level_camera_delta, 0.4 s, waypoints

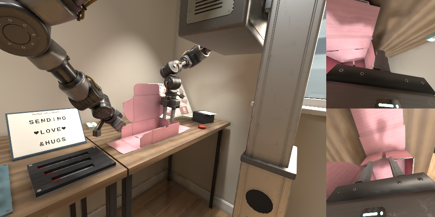R 40 222 866, -6 100 6, 74 9 -66, 46. L -200 247 710, 13 66 74, -80 -37 47, 0. Base. Camera 299, 1 19 98, 100 -5 0

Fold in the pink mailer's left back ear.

R503510500499500499503 L537504481496503514500 B500500500
